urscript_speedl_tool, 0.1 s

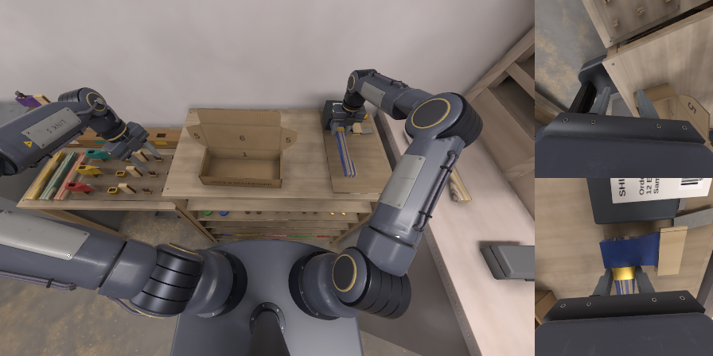R 298 604 570, 0 100 0, 100 0 -3, 39. L -391 539 379, 24 97 -5, 47 -7 88, 47. Base. Head 1 60. Camera 693, 0 87 50, 100 0 0

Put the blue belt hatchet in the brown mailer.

speedl(in_tool([-0.116, -0.050, -0.013, 0.01, -0.01, -0.35]), a=5) # right
rq_move(253) # right
speedl(in_tool([0.000, 0.004, 0.001, 0.00, 0.00, 0.00]), a=5) # left
rq_move(146) # left
set_base([0.000, 0.000, 0.00])
set_head([0.00, 0.00])
